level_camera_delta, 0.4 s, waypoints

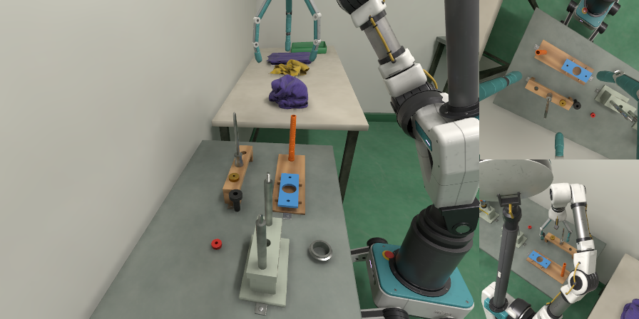R 108 153 683, 0 100 0, -21 0 -98, 133, tips 0 -73 200, 63 37 200, -63 37 200. Base. Camera 560, -4 57 82, 100 7 0

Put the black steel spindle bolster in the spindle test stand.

R500500500500500500467t500518500i485490500m515491500
